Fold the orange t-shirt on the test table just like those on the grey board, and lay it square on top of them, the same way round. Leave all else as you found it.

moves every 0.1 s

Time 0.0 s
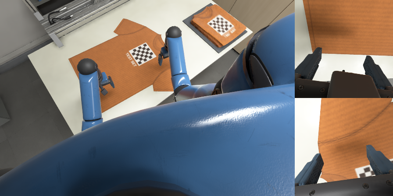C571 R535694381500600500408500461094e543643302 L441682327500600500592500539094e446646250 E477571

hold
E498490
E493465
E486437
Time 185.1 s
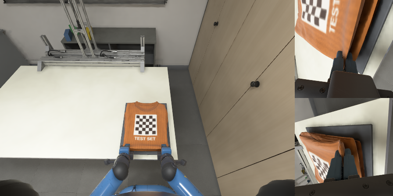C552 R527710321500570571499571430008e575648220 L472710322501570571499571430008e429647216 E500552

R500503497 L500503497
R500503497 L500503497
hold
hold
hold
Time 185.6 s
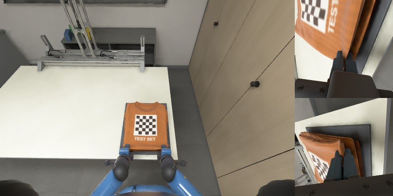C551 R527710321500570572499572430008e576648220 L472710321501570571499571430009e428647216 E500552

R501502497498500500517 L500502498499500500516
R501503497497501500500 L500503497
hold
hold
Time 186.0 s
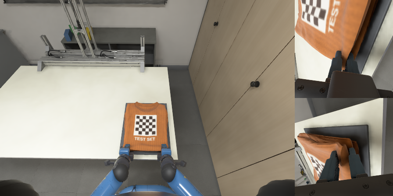C551 R527711320501571570499570429025e576648220 L472710321501570572499572430020e428647216 E500552

hold
hold
hold
hold
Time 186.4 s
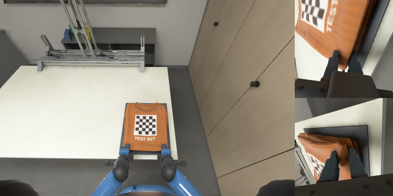C551 R527711320501572570499570428025e576648220 L472711321501570571499571430024e428647216 E500552

R500500500
hold
hold
R500498496501499499500 L500502495
R499497492502499499500 L500501491
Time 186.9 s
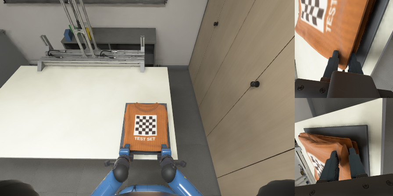C551 R527711319501571570499570429025e577648220 L472711320500571571499571429025e427646216 E500552

R499498488 L500500488
R500499485 L500499485499500500500
R500499484499500500500 L500498484
R500498484498500500500 L500498484498500500500
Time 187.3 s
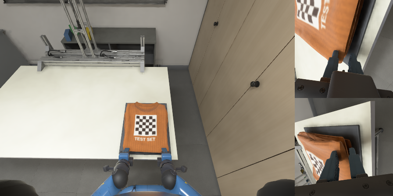C551 R526710313501571571500571429025e582646220 L472711314500571570499570429025e422645214 E500552

R500495484497500500500 L501495485497500500500
R500491487496500500500 L500491487496500500500
R501490492495500500500 L500489493495500500500
R500489498494500500500 L500489498494500500500
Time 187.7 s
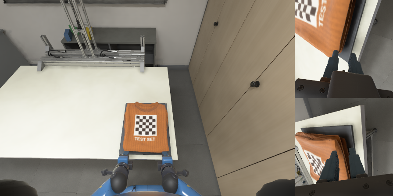C552 R527707308501575566500567425025e586645219 L472707308500575566499566425025e418643213 E500552

R499488500494500500500 L500488500494500500500
R499487500494500500500 L500487500494500500500
R500487500494500500500 L501486500494500500500
R500486500494500500500 L501486500494500500500
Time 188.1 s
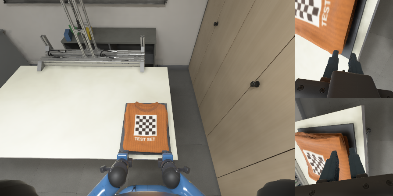C551 R526701307501581559500559419025e583645218 L472702308500581558499558419025e421644212 E500552

R500486500494500500500 L500487501494500500500
R500487501495500500500 L499487501495500500500
R500488500495500500500 L500488500495500500500
R500490500495500500500 L500490500495500500500
